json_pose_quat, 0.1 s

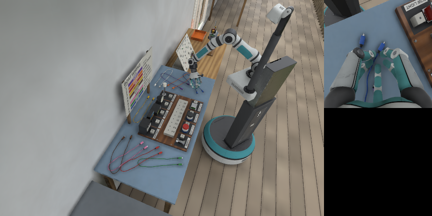R 361 369 849, -52 4 -85, 57 76 -31, 27, tips 0 -22 147, 21 -7 147, 13 17 147, -13 18 147, -20 -7 147. Base. Camera -714 1430 2196, 55 -35 -76, -49 -87 4
{"arm": {"position": [0.361, 0.369, 0.849], "rotation": [0.259, -0.341, -0.901, 0.075], "gripper": 0.027, "thumb": [0.000, -0.022, 0.147], "index": [0.021, -0.007, 0.147], "middle": [0.013, 0.017, 0.147], "ring": [-0.013, 0.018, 0.147], "little": [-0.020, -0.007, 0.147]}, "base": [0.000, 0.000, 0.000]}

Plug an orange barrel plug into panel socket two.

{"arm": {"position": [0.364, 0.366, 0.849], "rotation": [0.317, -0.317, -0.894, 0.003], "ring": [-0.012, 0.017, 0.147], "little": [-0.020, -0.006, 0.147]}}
